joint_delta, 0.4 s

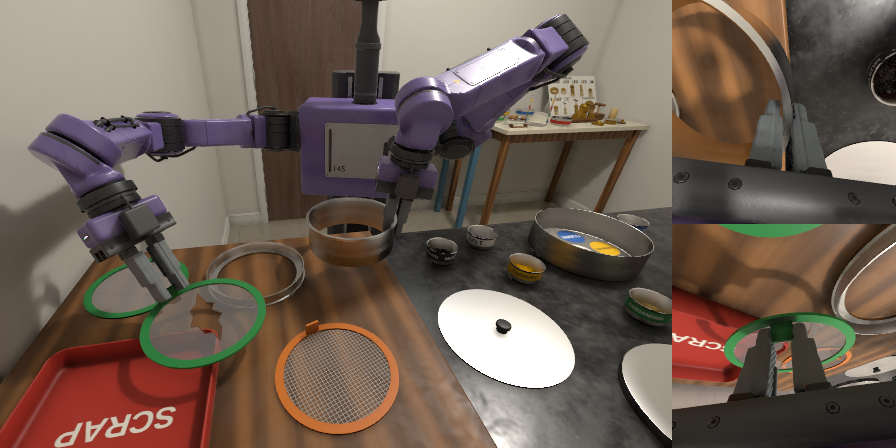R joints 99 52 91 72 -37 -92 -18, 632 -266 68, 21 48 -85, -91 41 1, 19. L joints 144 24 51 106 -18 -78 77, 442 60 79, 0 -12 -99, 0 99 -12, 11. Torso joints 611. Base. Camera 966 -9 370, -87 -6 -49, -8 100 2

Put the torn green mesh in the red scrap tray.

R526456451445403606638482 L500501500501500501499490
